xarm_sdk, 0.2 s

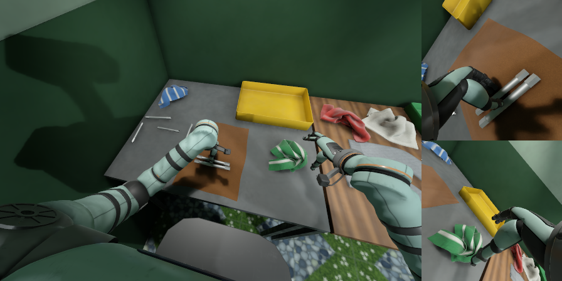R 449 -221 942, 29 7 -96, 93 23 29, 81, tips 13 -10 103, 18 89 104, 3 90 105. L 431 104 803, -35 0 -94, -94 0 35, 23, tips 12 -19 105, 18 -54 106, 4 -55 106. Base. Head 14 49. Camera 121 18 1381, 56 16 -81, 25 -97 -3
right.set_servo_cartesian([449.4, -221.1, 942.2, 162.9, -0.1, 104.2])
right.set_gripper_position(850)
right.move_thumb(12.8, -10.4, 103.3)
right.move_index(17.8, 89.0, 104.3)
right.move_middle(3.4, 89.7, 105.3)
left.set_servo_cartesian([431.2, 104.0, 803.3, 159.8, 0.0, -89.9])
left.set_gripper_position(244)
left.move_thumb(12.0, -19.0, 105.4)
left.move_index(17.7, -54.3, 105.6)
left.move_middle(3.6, -55.2, 105.7)
base.move(0.0, 0.0, 0.0)
head.move(14.3, 48.6)

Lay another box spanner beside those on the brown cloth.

right.set_servo_cartesian([449.3, -220.9, 942.3, 162.9, 0.0, 104.2])
right.move_thumb(12.6, -10.3, 103.3)
right.move_middle(3.4, 89.6, 105.3)
left.set_servo_cartesian([433.2, 107.9, 815.8, 160.2, 0.2, -89.9])
left.set_gripper_position(346)
left.move_thumb(12.8, -15.5, 104.4)
left.move_index(17.7, -61.3, 105.6)
left.move_middle(3.7, -61.3, 104.7)
base.move(0.0, 0.3, 0.0)
head.move(14.2, 48.6)
